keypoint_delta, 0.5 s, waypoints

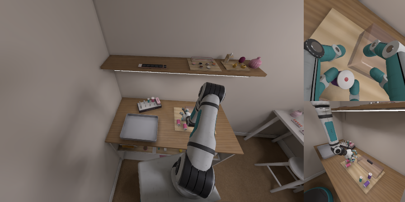R 356 910 650, 12 63 76, 91 24 -34, 57, tips 0 -36 146, 34 -11 147, 21 29 146, -22 30 147, -35 -11 147. Base. Camera 1823, 0 73 68, 100 0 0

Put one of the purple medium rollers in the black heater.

R501485500502498499494497503t500500500i500500499m500501500r500498500l500501500
